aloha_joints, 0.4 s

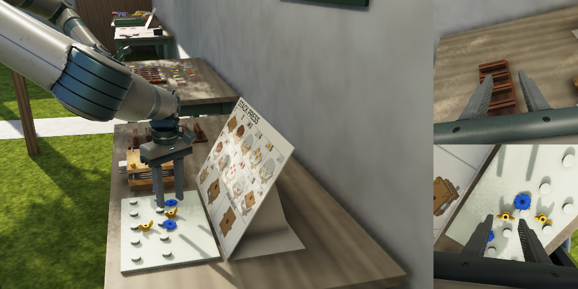R joints 63 38 -99 103 62 -71 133, 517 -190 62, 0 1 -100, -88 -48 0, 49. L joints 46 72 -90 129 -5 -53 89, 540 356 184, 76 -7 -64, -9 -100 -1, 50. Torso joints 917. Base. Camera 451 -1146 596, 19 91 -37, 98 -21 -2
[0.803, 1.257, -1.572, 2.249, -0.092, -0.927, 1.555, 0.39, 1.104, 0.667, -1.732, 1.798, 1.087, -1.231, 2.315, 0.38, 0.917, 0.000, 0.000, 0.000]

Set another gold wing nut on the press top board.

[0.803, 1.257, -1.572, 2.250, -0.092, -0.928, 1.555, 0.39, 1.097, 0.682, -1.731, 1.820, 1.076, -1.237, 2.347, 0.38, 0.917, 0.000, 0.000, 0.000]
